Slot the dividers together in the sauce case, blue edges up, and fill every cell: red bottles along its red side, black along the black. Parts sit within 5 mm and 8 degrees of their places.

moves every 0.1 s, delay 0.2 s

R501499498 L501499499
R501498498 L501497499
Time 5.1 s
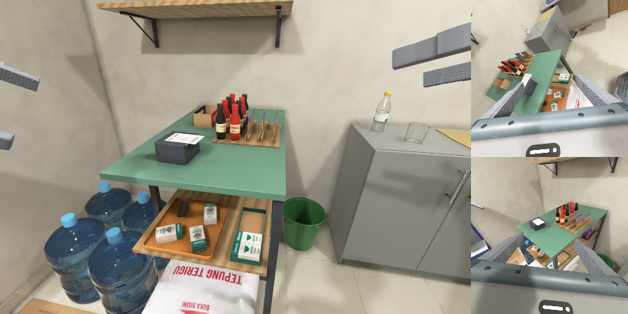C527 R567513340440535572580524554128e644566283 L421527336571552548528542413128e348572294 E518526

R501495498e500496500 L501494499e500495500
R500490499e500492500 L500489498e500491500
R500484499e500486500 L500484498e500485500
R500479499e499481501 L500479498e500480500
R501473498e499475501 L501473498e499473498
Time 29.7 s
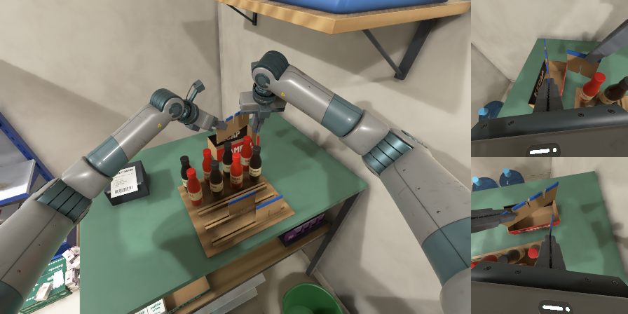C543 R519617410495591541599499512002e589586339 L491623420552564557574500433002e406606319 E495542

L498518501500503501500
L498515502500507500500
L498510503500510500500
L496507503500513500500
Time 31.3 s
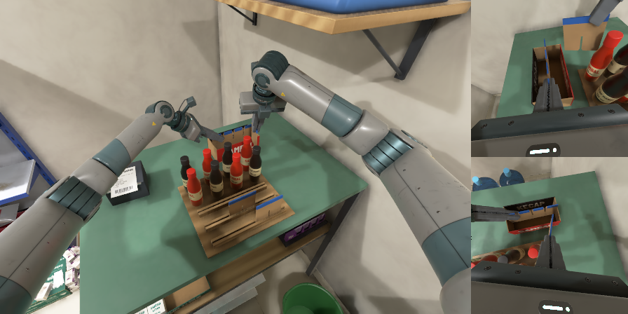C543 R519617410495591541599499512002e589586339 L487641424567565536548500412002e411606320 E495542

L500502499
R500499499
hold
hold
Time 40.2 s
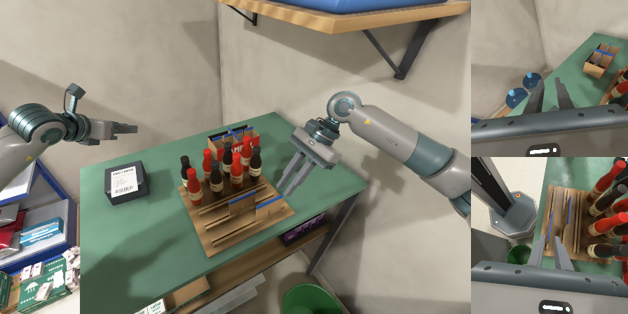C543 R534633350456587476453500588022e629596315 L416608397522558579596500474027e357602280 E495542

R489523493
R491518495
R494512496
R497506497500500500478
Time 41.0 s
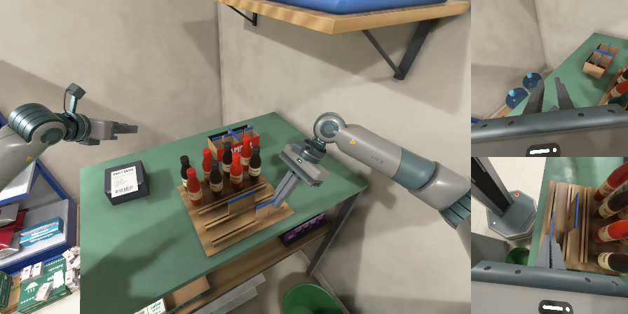C543 R530641347457587476452501588002e627601314 L416608397522558579596500474027e357602280 E495542

R500490501
R500481501
R500471500
R500466501
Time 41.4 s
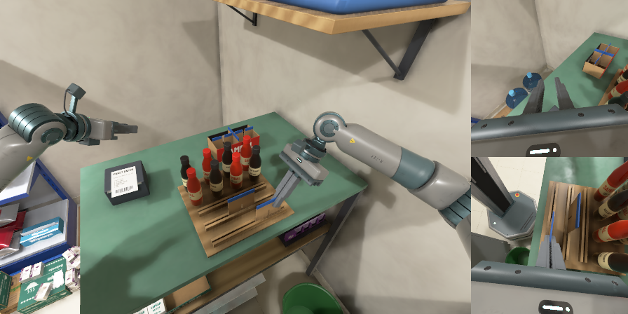C543 R530638347457587475452501588002e627600315 L416608397522558579596500474027e357602280 E495542

R504462509501499501500
R511463521500498501500
R519475539500497500500
R527491554500497500500
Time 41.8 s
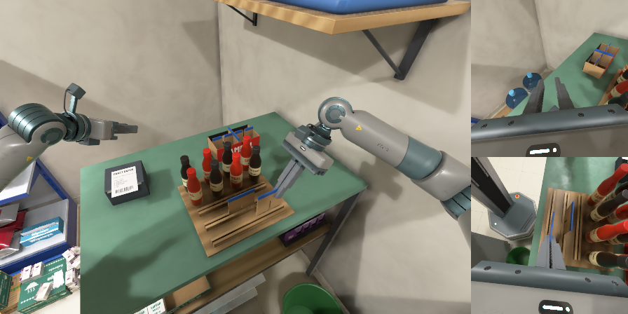C543 R532628350456587476452500588002e626595318 L417608397522558579596500474027e357602280 E495542

R531506563500500500500
R533515568501505500500
R529517570501514499500
R525516569501523499500
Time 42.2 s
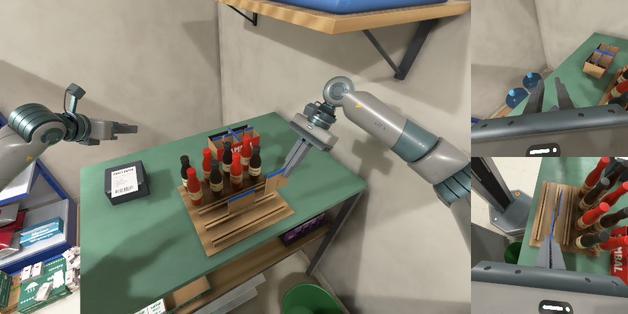C543 R541628371455586475452500588002e622592322 L417608397522558579596500474027e357602279 E495542

R515510563501530499500
R506503556501535499500
R497496547502537499500
R491491541501538499500
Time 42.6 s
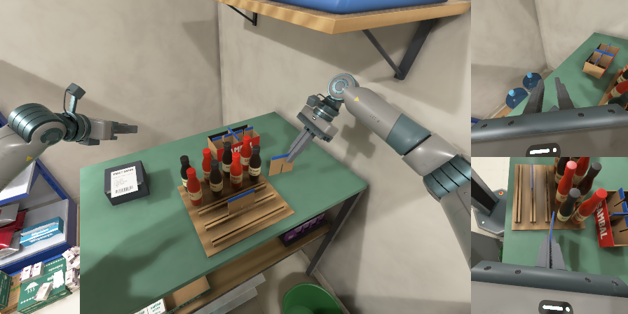C543 R546631392451586490482501598002e619591324 L416608396522558579596500474027e357602279 E495542

R485487535501538500500
R482484532501538500500
R478483530501538500500
R476481529501537500500
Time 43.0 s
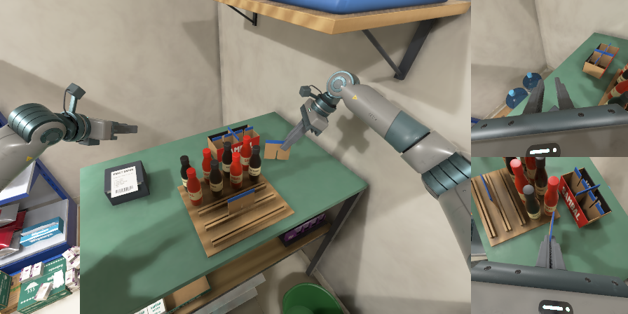C543 R541628403452587511524500597002e618590325 L416608396522558579596500474027e357602279 E495542

R473480528501537501500
R472479528501537501500
R470479527501538501500
R469479527501538500500
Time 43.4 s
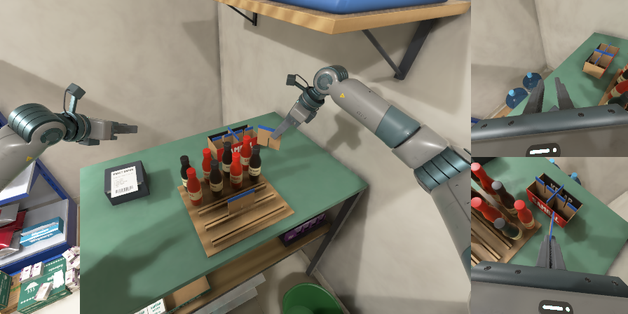C543 R534623412459587528556500583002e613588329 L417608396522558579596500474027e357602279 E495542

R467480527500538500500
R466481528500538500500
R464485529500537500500
R464489529501536500500
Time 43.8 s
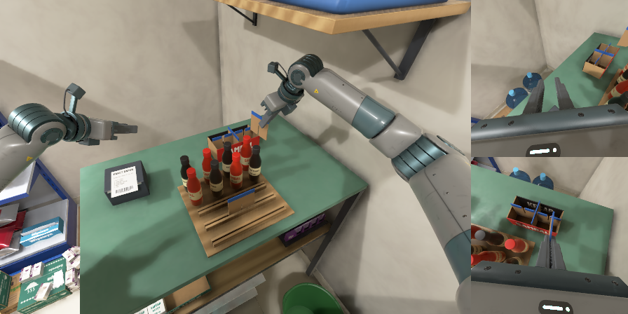C543 R524617421474587542585500553002e600584336 L417608396521558579596500474027e357602279 E495542

R468500525501531500500
R475508519501525500500
R485510511501515500500
R494506505501508500500
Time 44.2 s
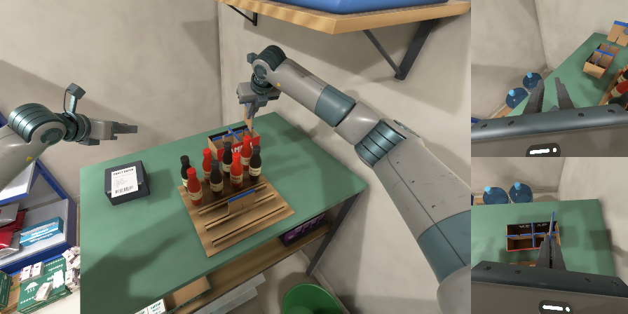C543 R513616430491587548598500519002e581581342 L417608396522558579597500474027e357602279 E495542

hold
R501500499
hold
hold
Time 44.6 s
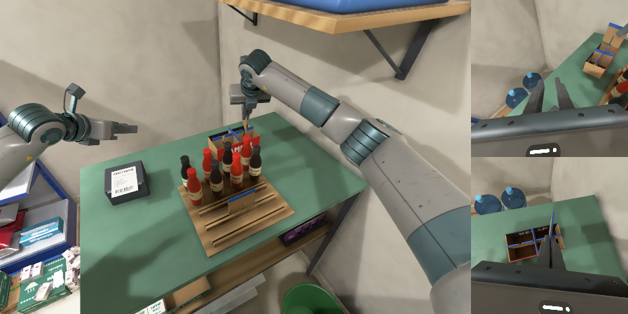C543 R511617431494587550599500512002e577581343 L417608396522558579596500474027e357602279 E495542

hold
R501504500
R501510500
R501516500
R501519499
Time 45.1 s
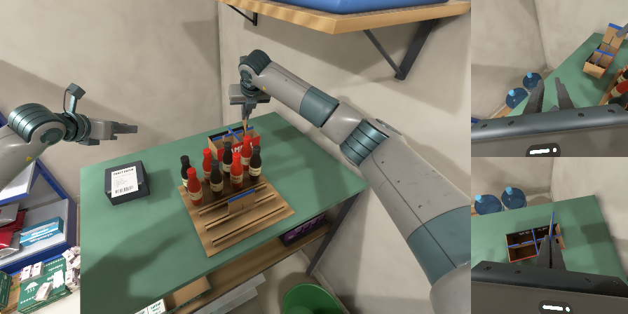C543 R511618431494587550599500512002e577581343 L417608396522558579596500474027e357602279 E495542

R501520499
R502520499500499500500
R502517499500496500500
R502512499500492500500
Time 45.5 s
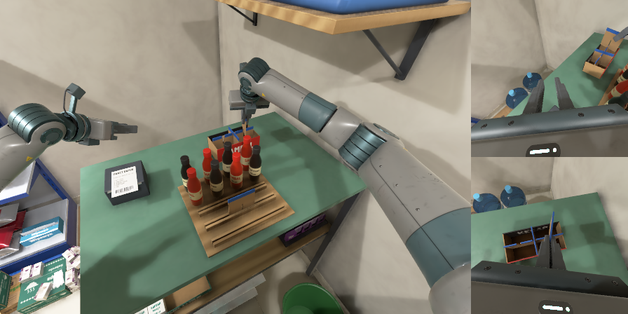C543 R511624431494587549599500512002e577585342 L417608396522558579596500474027e357602279 E495542

R503508500500488501500
R504505500500485501500
R504503500500484501500
R503502499500484500500
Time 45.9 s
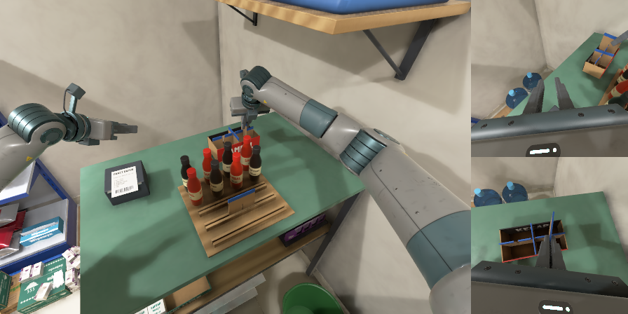C543 R511629432489587548597500523002e580587341 L417608396522558579596500474027e357602279 E495542

R503501499500484500500
R503502499501484500500
R503505499501487500500
R502509499500491500500
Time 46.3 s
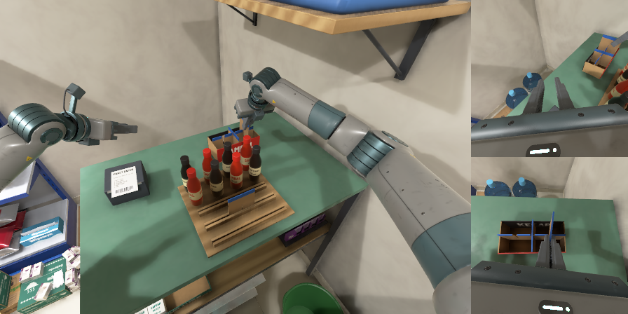C543 R512630432481587546592500538002e584587340 L417608396522558579596500474027e357602279 E495542

R502514499
R501517499
R501520499
R501522499
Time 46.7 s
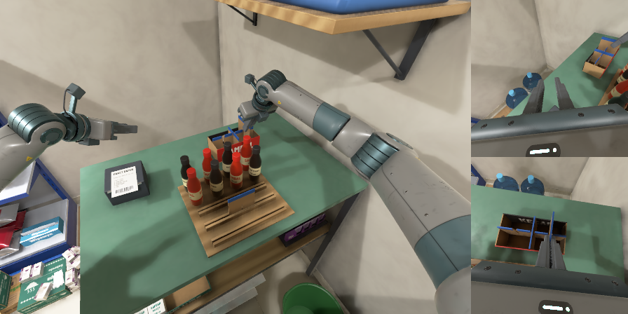C543 R512633432477587544588500547002e585589340 L417608396522558579596500474027e357602279 E495542

R501521499
R501518499
hold
R501505498
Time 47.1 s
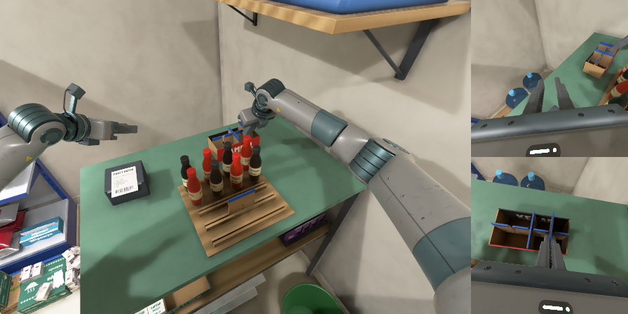C543 R512640432477587544588500547002e584592339 L417608396522558579596500474027e357602279 E495542

hold
hold
R501500499500500500512
hold
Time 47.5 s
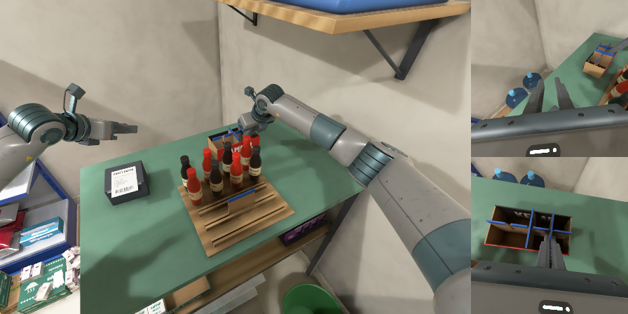C543 R512642432477587544588500547002e584593339 L417608396522558579596500474027e357602279 E495542

hold
hold
R502493497
R503484495
R506472490
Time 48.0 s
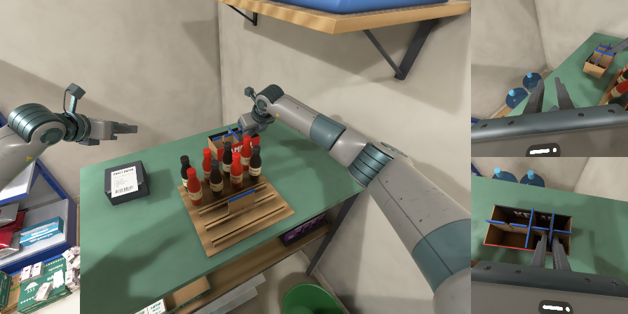C543 R512643432477587544588500547014e584593338 L417608396522558579596500474027e357602279 E495542

R509461485500498500500
R515462473500491500500e527492495
R524472458499481499500e542497488
R531484446499472498503
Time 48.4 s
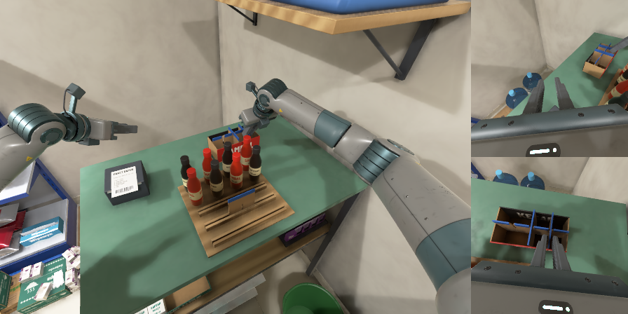C543 R514632428476587544587500549014e590590338 L417608396522558579596500474027e357602279 E495542

R533492439499466497500
R530496436498463497500
R526496435498463497500
R520495436498463497503
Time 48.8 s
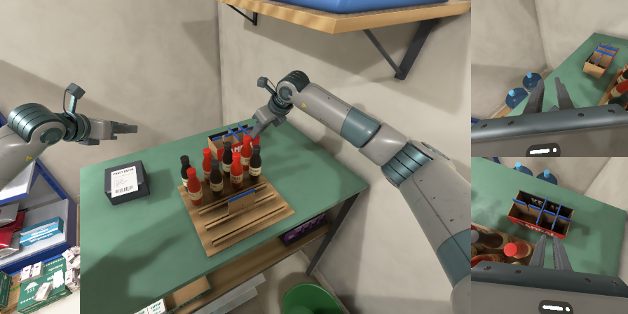C543 R524628410466588533566497575017e607590331 L417608396522558579596500474027e357602279 E495542

R514494436498463496500
R508493437498462496500
R501491438498462496500
R494491440498462497500
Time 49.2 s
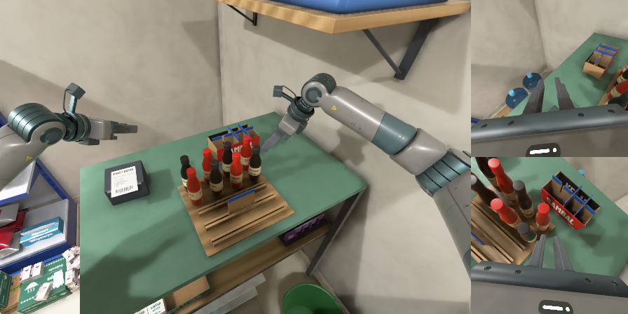C543 R529626391459590517532496595020e619589325 L416608397522558579596500474027e357602280 E495542

R487491441498463497500
R481493442498463497500
R475494443498463497500
R472497447498465497500
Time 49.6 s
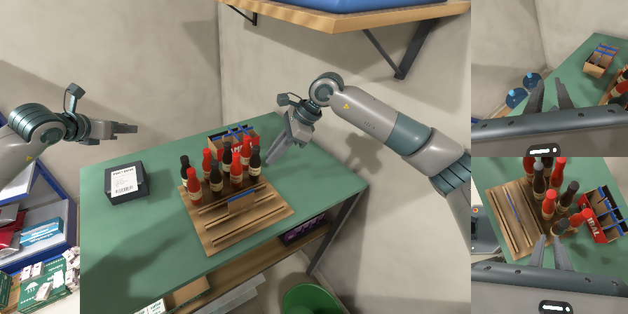C543 R527624374459591501496497600020e620587325 L416608397522558579596500474027e357602280 E495542

R471501455498470497500
R476503467499478498500
R486503480499487499500
hold
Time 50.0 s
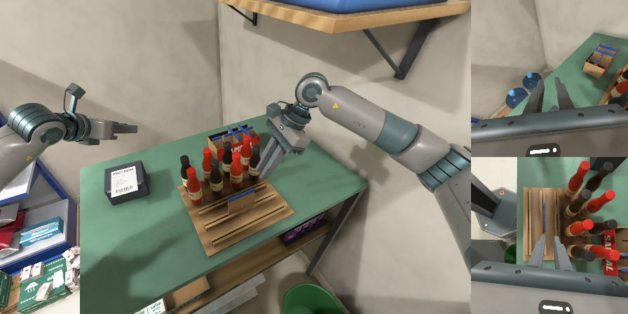C543 R517624357465592484457499590020e612587330 L417608397522558579596500474027e357602280 E495542

hold
hold
hold
R498508498500500500506
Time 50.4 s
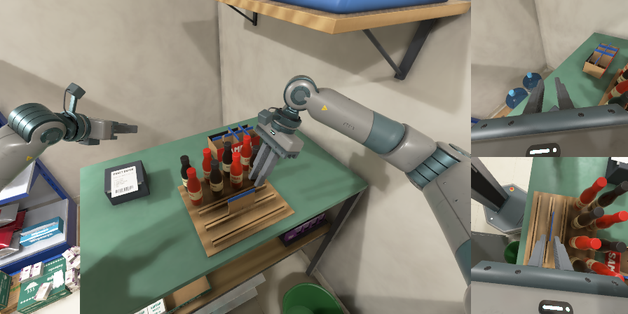C543 R516624355467593482453500588020e611588330 L417608397522558579596500474027e357602280 E495542

R495516496500500500508
R493526494
R492530493
R492530493
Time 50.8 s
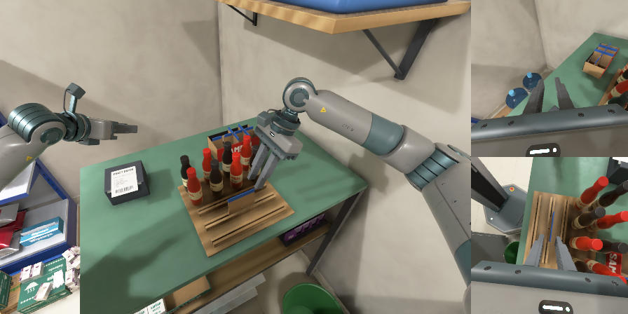C543 R515628354467593482453500588028e610590330 L417608397522558579596500474027e357602280 E495542

R492529494
R493524495
R494520495
R496512496
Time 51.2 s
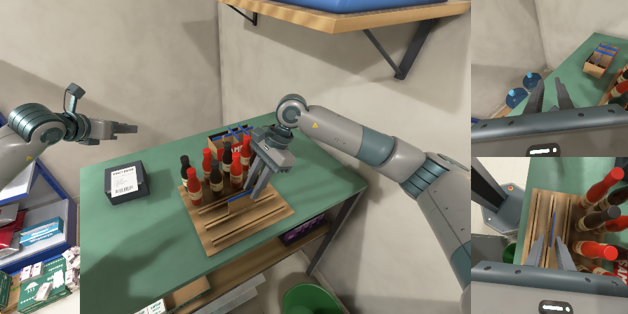C543 R512638353467593482453500588028e609596329 L417608397522558579596500474027e357602280 E495542

R498506497501500499472
hold
hold
hold
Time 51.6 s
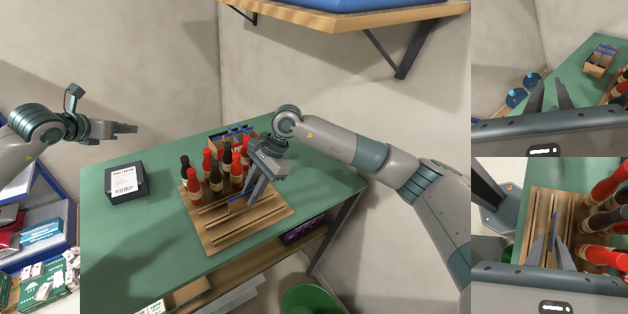C543 R511641352467593482453500588002e608597328 L417608397522558579596500474027e357602280 E495542

R501498499
R501490500
R500480499500501500500
R495464493500505500500
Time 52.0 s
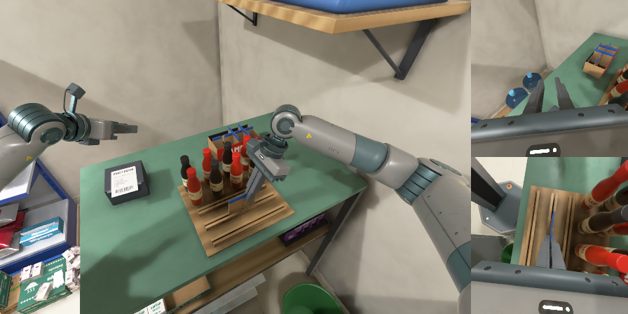C543 R511641352468593482453500588002e608597329 L417608397522558579596500474027e357602280 E495542

R488452486500511501500
R476445478500521501500
R465445473499529500500
R456449474499534500500
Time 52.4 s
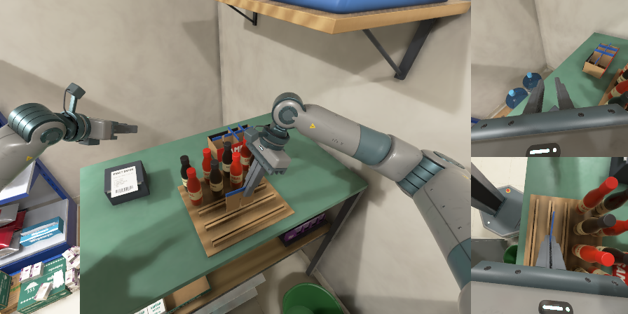C543 R506626348465593488466500594002e607591331 L417608397522558579596500474027e357602280 E495542

R451453480499537500500
R450458491500538501500
R450462501500539501500
R453467513500539501500
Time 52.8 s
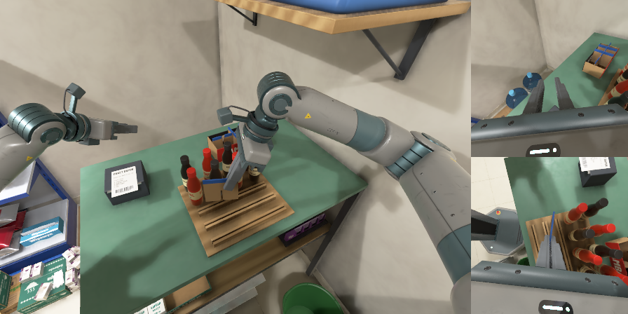C543 R491611342463593502506500600002e595583338 L417608397522558579596500474027e357602280 E495542

R457470525500539501500
R463475539500538501500
R470478551501538501500
R480483564501538500500
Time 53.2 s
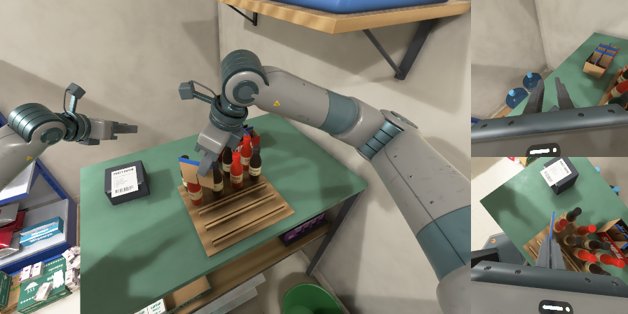C543 R478603349467593515542501591002e578574344 L417608397522558579596500474027e357602280 E495542

R489488573501538500500
R500494579501536500500
R509499582501534501500
R518505582502531500500
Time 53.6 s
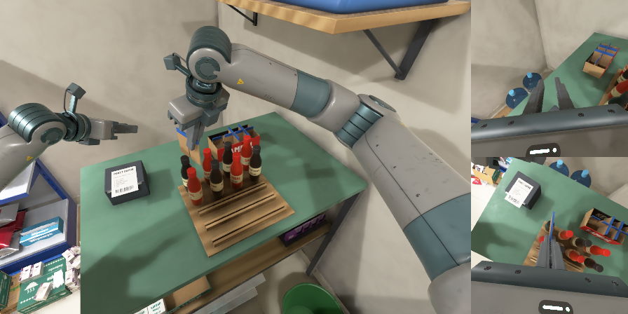C543 R473598374477593528578501563002e567568346 L417608397522558579596500474027e358602280 E495542

R524510580502529500500
R529516577502527500500
R532522574501525500500
R535531568501522500500
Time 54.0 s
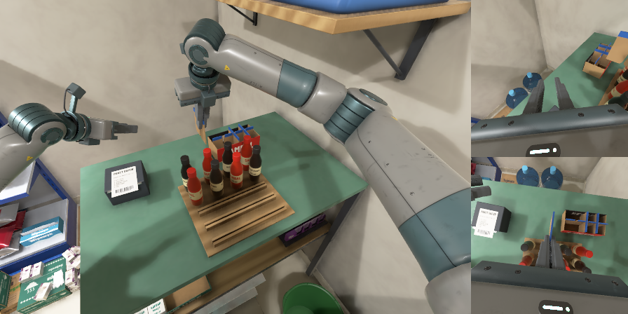C543 R478601396486593534593500538002e563565346 L417608396522558579596500474027e357602280 E495542

R534538559501519500500
R528539543502514500500
R520534527502509500500
R512523512
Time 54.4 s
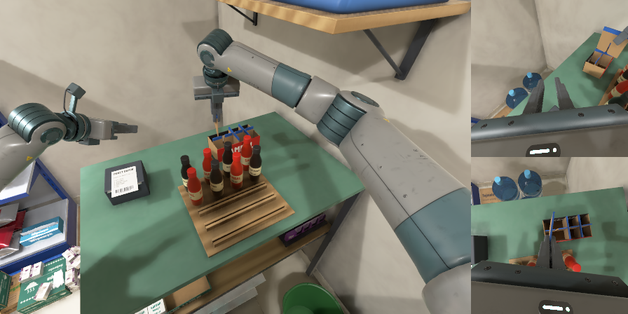C543 R487612416494593536599500516002e561568346 L417608396522558579596500474027e357602279 E495542

hold
hold
hold
R501500499
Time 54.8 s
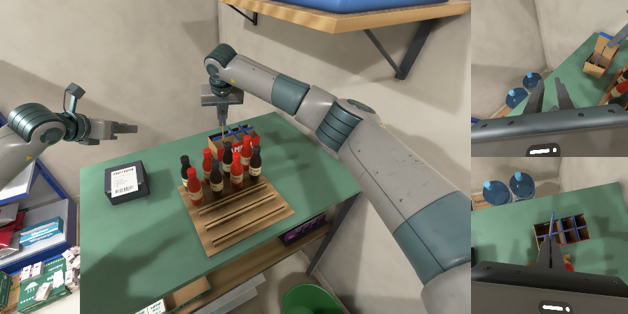C543 R490617420495593537599500512002e561571345 L417608396522558579596500474027e357602279 E495542

hold
R501502500
R502507501
R503513501
R503517500
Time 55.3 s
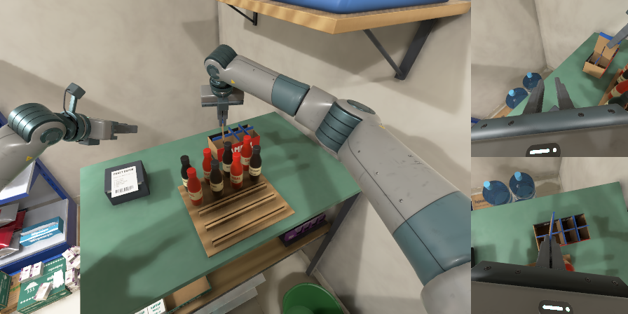C543 R490618420495593537599500512002e561572345 L417608396522558579596500474027e357602279 E495542

R502519500
R502520499
R501519499500498500500
R502516498500495500500
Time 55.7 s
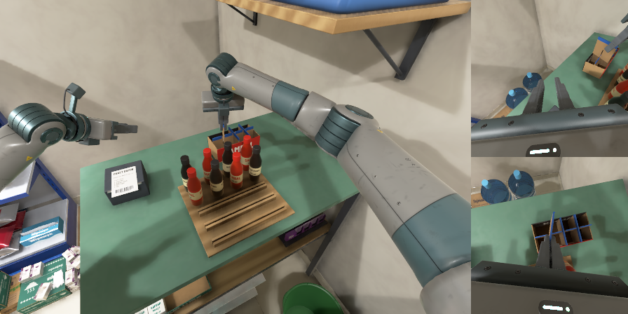C543 R490625421495593537599500512002e561575345 L417608396522558579596500474027e357602279 E495542

R502511499500491500500
R503506499500487500500
R503504500500485500500
R504502500500484500500
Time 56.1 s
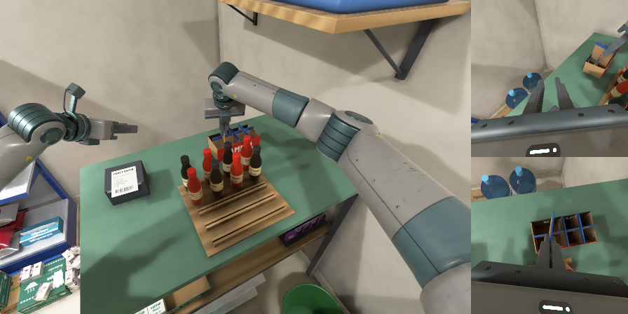C543 R490629421492593536597500522002e563578345 L417608396522558579596500474027e357602279 E495542

R504502500500483501500
R503502499500483501500
R503504499500485501500
R502507499500489500500
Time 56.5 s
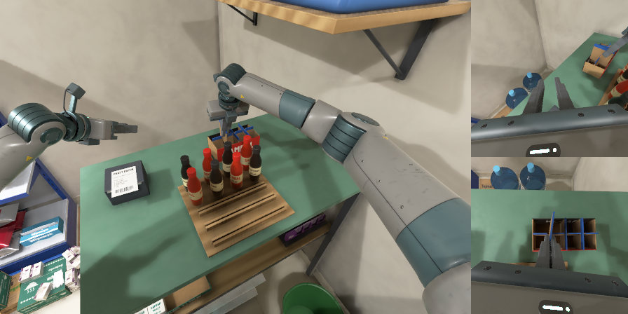C543 R491630421485593534592500540002e567578344 L417608396522558579596500474027e357602279 E495542

R502511499500493500500
R501515499
R501518499
R502521499
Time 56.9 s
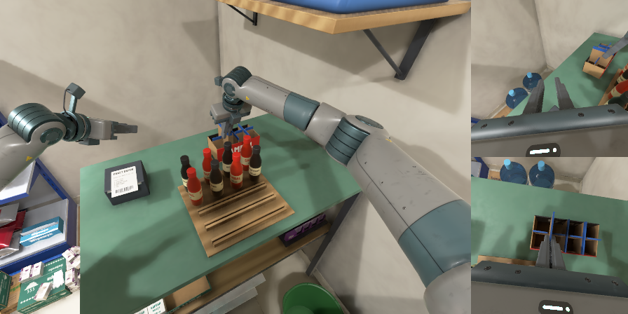C543 R492634421482593533588500547002e569580344 L417608396522558579596500474027e357602279 E495542

R501522499
R501520499
R501514499
R501508498
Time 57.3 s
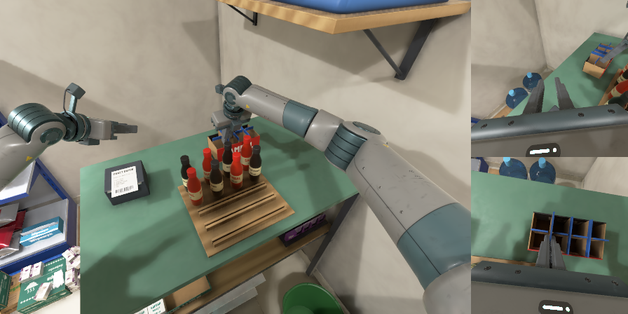C543 R492641421482593533588500547002e568584343 L417608396522558579596500474027e357602279 E495542

hold
hold
hold
R501501499499500500512
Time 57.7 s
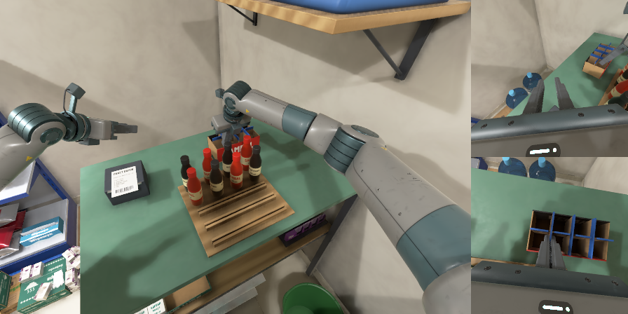C543 R492642421482593533588500547002e569585343 L417608396522558579596500474027e357602280 E495542

hold
R501500499
hold
R502496498
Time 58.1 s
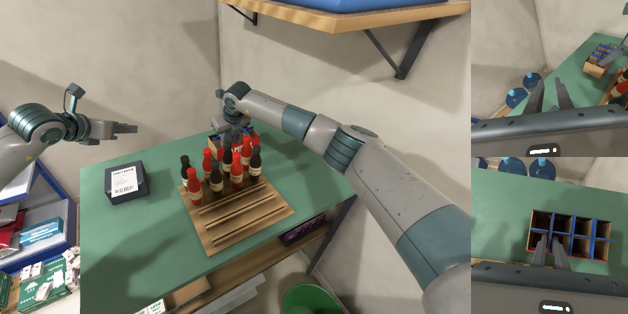C543 R492643421482593532588500547014e568585343 L417608396522558579596500474027e357602279 E495542

R503489496
R504480493
R505466489
R506455485501500501509
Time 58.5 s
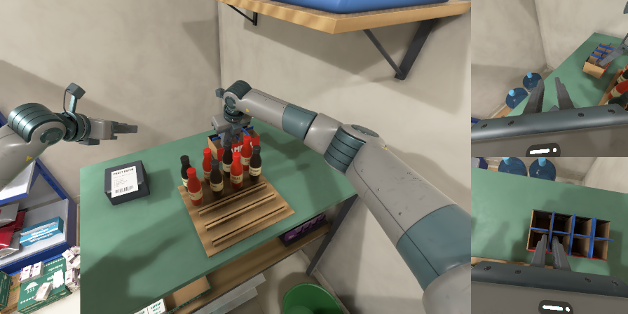C543 R492641420482593532588500547014e569584343 L417608396522558579596500474027e357602279 E495542

R504445478504499503500
R502441470508497505524
R503446461513495508500e546499492
R507454454517493511506
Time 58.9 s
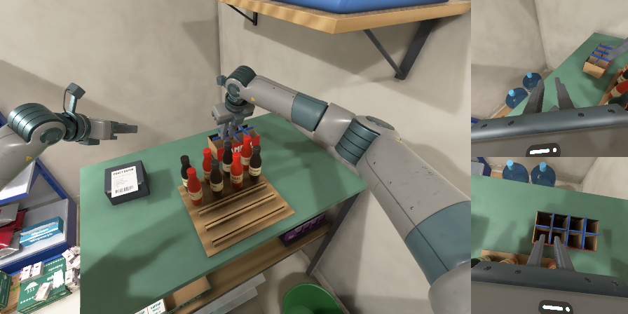C543 R493623413479590537587500549038e577578343 L417608396522558579596500474027e357602279 E495542

R513468447520492514500
R518479442523490515500
R517490444522490515500
R512498452519491513500
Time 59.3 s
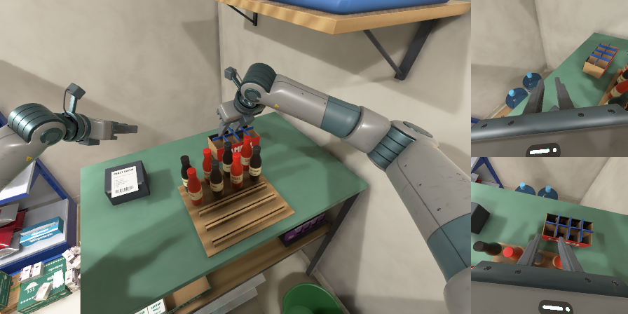C543 R496613399465578552583501555044e597583338 L417608396522558579596500474027e357602279 E495542

R506502467513494509500
R502503481
hold
hold
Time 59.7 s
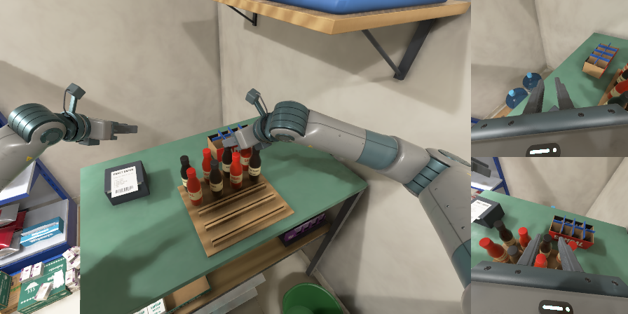C543 R499613387453563561579500561044e610593329 L416608397522558579596500474027e357602280 E495542

hold
hold
R501499499500500501500
hold
R498504502
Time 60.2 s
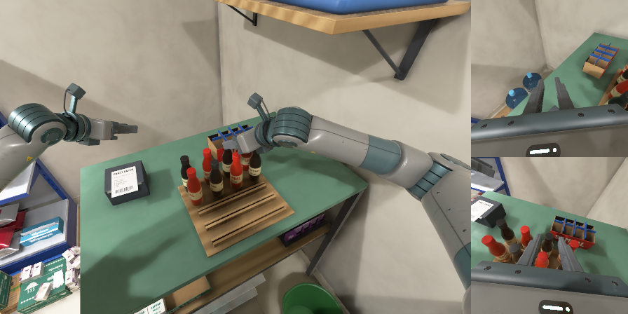C543 R499613387452563561579500562044e611593328 L417608397522558579596500474027e357602280 E495542

R495511506
R491518511
R489521515
R488521516
